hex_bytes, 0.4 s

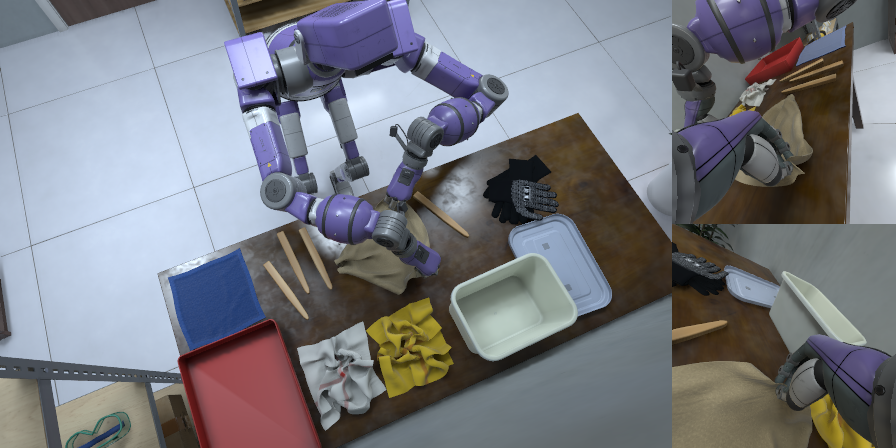R 225 1136 308, 1 100 -1, 90 -2 -43, 0, tips 16 43 121, 23 56 124, 6 56 123, -10 43 56. L 161 1136 504, -1 100 -2, 44 2 90, 0, tips 16 -42 122, 24 -56 124, 6 -55 124, -10 -43 56. Base. Camera 1200, 0 94 35, 100 0 0

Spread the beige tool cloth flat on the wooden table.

6DA6F55847207F7800FFA8008008008008008008008008008008008009216C25978D67FF7FEFEC7F67EF8068028227FD7F680D7F7800800800800800800
